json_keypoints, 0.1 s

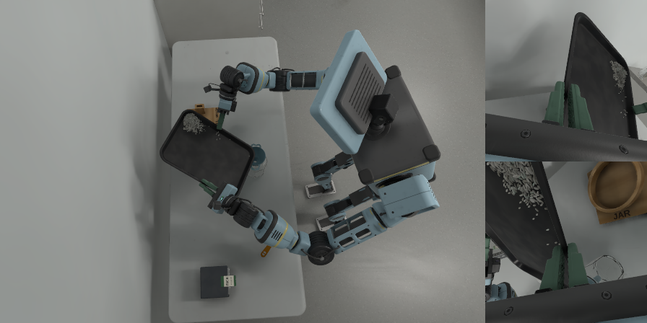R 591 -255 253, 42 56 -71, -21 -71 -68, 7. L 705 -16 289, 58 -79 -23, -72 -62 32, 8. Base. Camera 649 393 1562, -8 -34 -94, -97 25 -1
{"right": {"points": [540.8, -322.5, 338.8, 593.7, -245.4, 262.3, 588.0, -264.8, 243.7]}, "left": {"points": [636.2, 77.9, 316.6, 695.4, -24.9, 293.8, 715.2, -7.9, 284.9]}, "base": [0.0, 0.0, 0.000]}

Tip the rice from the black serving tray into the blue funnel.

{"right": {"points": [539.7, -321.2, 342.2, 592.9, -247.8, 262.8, 588.9, -262.2, 249.4]}, "left": {"points": [635.6, 76.1, 316.2, 697.6, -24.7, 294.2, 712.1, -12.4, 287.9]}}
